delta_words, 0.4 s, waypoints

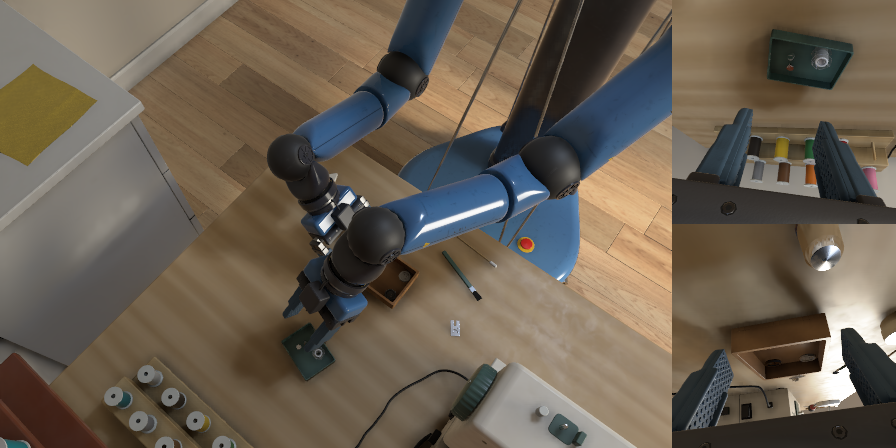R 20 883 380, 50 77 -40, 63 0 78, 94. L -72 818 226, -48 82 -32, 55 0 -84, 53. Camera 916, -2 90 44, 100 3 0

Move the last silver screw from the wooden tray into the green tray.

R right 6 up 43 near 6 L right 7 up 34 away 5 open 3
